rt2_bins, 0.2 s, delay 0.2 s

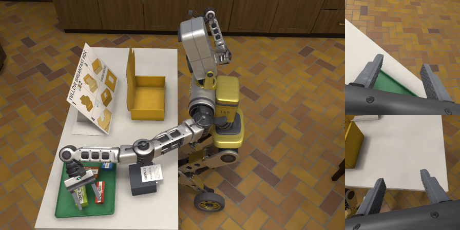R 191 -456 175, 70 25 -67, 34 -94 0, 60. L 463 605 135, -45 62 -64, 81 58 0, 64. Base. Camera 101 1074 1287, 6 -64 -77, -99 -11 2

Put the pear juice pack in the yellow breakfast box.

0 128 128 128 128 128 128 116 128 128 127 128 128 128 107 128 128 115
